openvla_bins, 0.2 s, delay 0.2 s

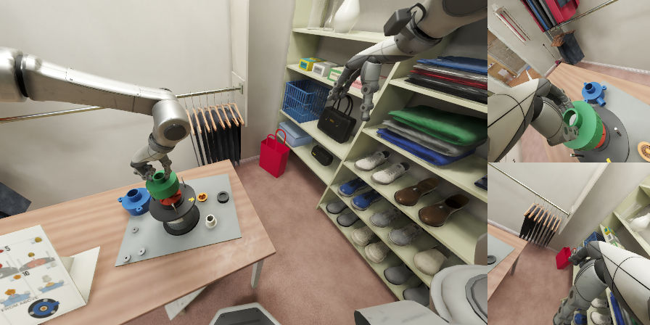R 261 -146 410, 0 74 68, -13 -67 73, 104, tips 9 -10 133, 25 112 135, 7 113 135, -11 113 131. L -282 44 542, 0 73 68, 100 -3 3, 33, tips 15 -27 134, 26 -75 135, 7 -76 135, -11 -47 61. Base. Camera 699, 0 -73 -68

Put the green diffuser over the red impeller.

128 128 128 128 128 128 255 128 128 128 128 128 128 128 128 128 128 128 128 128 136 136 128 128 128 44 128 128 128 128 128 128 128 128 128 128 128 128 128 128 128
